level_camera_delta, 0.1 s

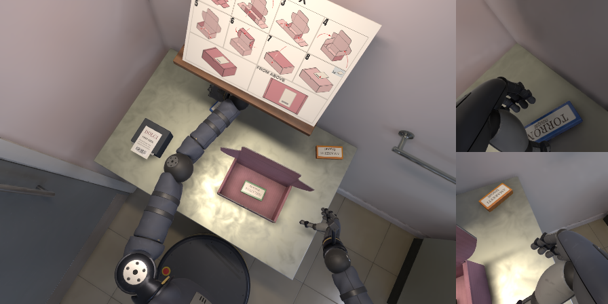R 317 1121 6, -50 77 39, 85 36 38, 90, tips 15 -6 124, 21 99 125, 4 100 125, -13 100 122, -28 99 105. L -8 1168 496, 7 100 7, 72 0 -69, 62, tips 15 -8 124, 21 -85 126, 4 -86 126, -13 -86 122, -28 -87 109. Base. Camera 1231, 0 98 22, 100 0 0

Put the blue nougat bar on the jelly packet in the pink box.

R498497497501500500500t500499500m500500500r500500500l500500500 L497496498501500500500t500500500i500500500m500500500r500500500l501501500
